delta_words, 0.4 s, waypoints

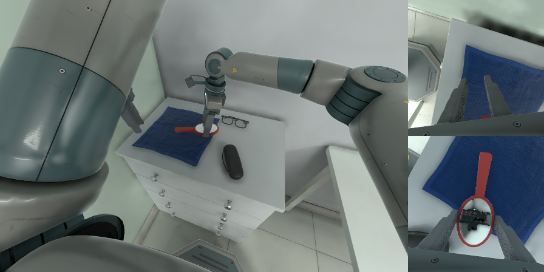R 6 432 452, -16 99 -1, -4 1 100, 73. L -253 400 425, 13 99 9, -7 -8 99, 33. Base. Camera 1352, 0 73 68, 100 0 0

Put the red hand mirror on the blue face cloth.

R left 65 down 16 away 29 tipaway 1 cw 20 close 7 L left 3 down 14 near 14 tipaway 1 cw 18 tipleft 5 B500500500
